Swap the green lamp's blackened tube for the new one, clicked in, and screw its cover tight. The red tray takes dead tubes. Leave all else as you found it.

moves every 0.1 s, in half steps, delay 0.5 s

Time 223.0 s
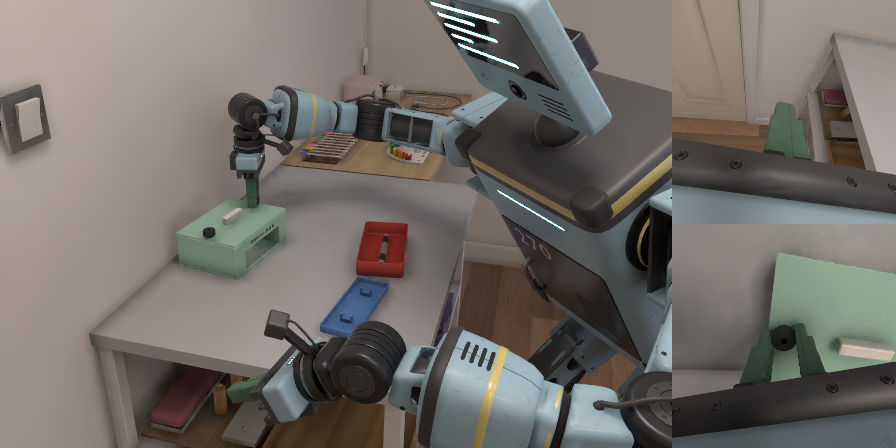C526 R450652596500600500486500401024e520612624 L464643420422550537543500590000e580620376

R500500500500606500500
R500500500500606500500
R500500500502604501500e498496499
R499500502502604501500
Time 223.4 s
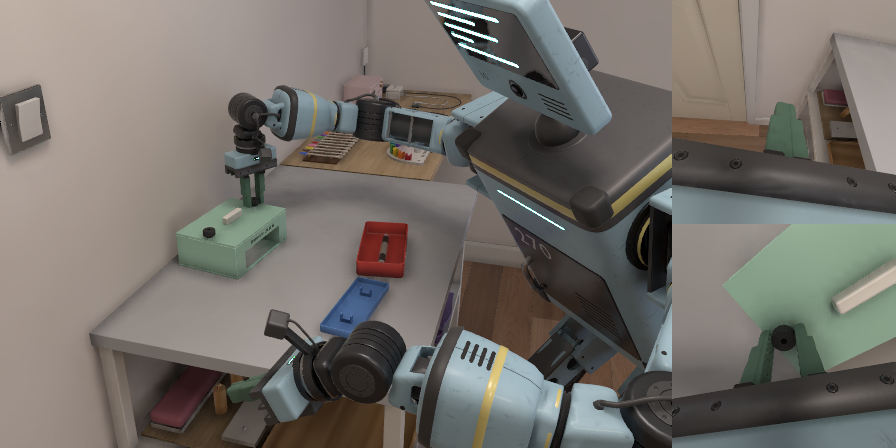C526 R450652596500600499420499440024e520611625 L464643420422550537543500590000e580620376

R499500502500606500500
R499500502500606500500
R500500500502604501500
R500500500502604501500
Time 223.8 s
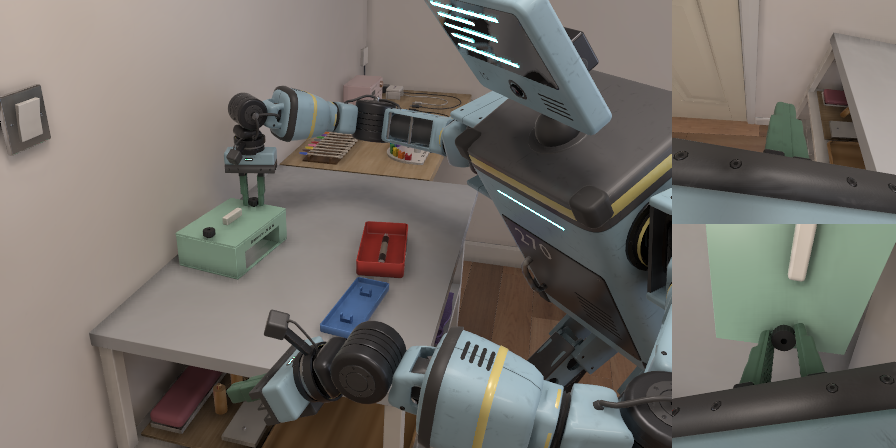C526 R450652596500600499401500516024e520612624 L464643420422550537543500590000e580620376

R499500502502606501500
R499500502502606501500e498496499
R499500502503606499500
R499500502503606499500
